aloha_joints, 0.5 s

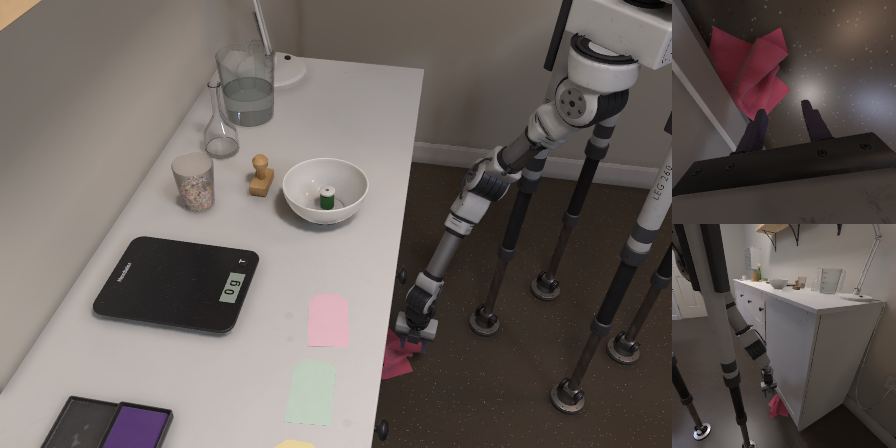R joints 91 34 -135 52 -140 38 -24, 437 -174 120, -5 -4 -100, -62 79 -1, 48. Torso joints 486. Camera 1266 575 1575, -44 -60 -67, -82 57 2
[1.594, 0.586, -2.358, 0.914, -2.449, 0.668, -0.418, 0.43, 0.486]

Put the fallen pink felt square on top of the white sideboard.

[1.596, 0.586, -2.358, 0.917, -2.450, 0.669, -0.418, 0.43, 0.480]
